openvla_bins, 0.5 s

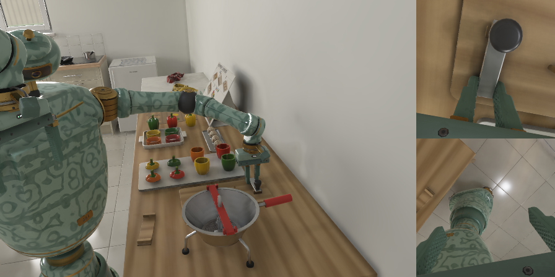R -324 56 586, 6 91 40, -45 39 -81, 110. L 159 149 1165, 5 92 39, -98 12 -13, 21. Base. Camera 1521, -6 -91 -40

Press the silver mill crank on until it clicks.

128 128 128 128 128 128 255 121 86 98 131 162 143 0 128 128 128
